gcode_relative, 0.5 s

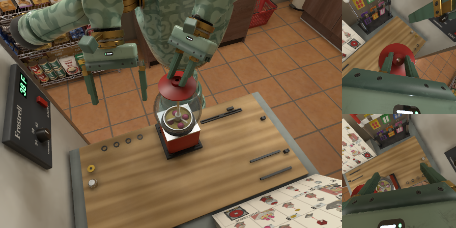R 445 -346 393, 52 -14 -84, -27 -96 -1, 110. L 421 -188 372, 32 -56 -77, -87 -49 0, 31. Base. Camera 787 -321 792, -53 16 -84, 34 94 -4

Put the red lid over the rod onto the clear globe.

T2 G91 G1 X-0.6 Y0.1 Z-12.0 A0.0 B0.0 C0.0 S0.0
